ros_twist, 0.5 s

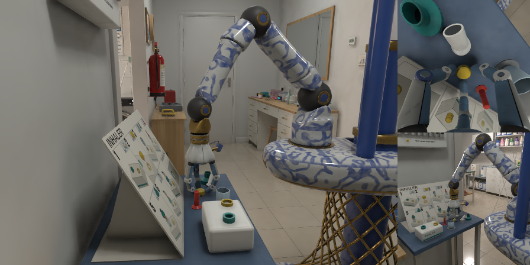R 449 197 27, -1 0 -100, -34 94 0, 33, tips 0 -24 146, 22 13 146, -21 12 146. Base. Camera 380 1028 390, 9 -97 -21, -100 -9 0

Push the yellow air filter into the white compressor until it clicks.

twist: {linear: {x: 0.000, y: 0.000, z: -0.011}, angular: {x: 0.00, y: 0.00, z: 0.00}}
gripper: {position: 0.011}
thumb: {thumb_x: 0.000, thumb_y: 0.018, thumb_z: -0.004}
index: {index_x: -0.021, index_y: -0.011, index_z: -0.005}
middle: {middle_x: 0.022, middle_y: -0.013, middle_z: -0.007}
cmd_vel: {linear: {x: 0.000, y: 0.000}, angular: {z: 0.000}}
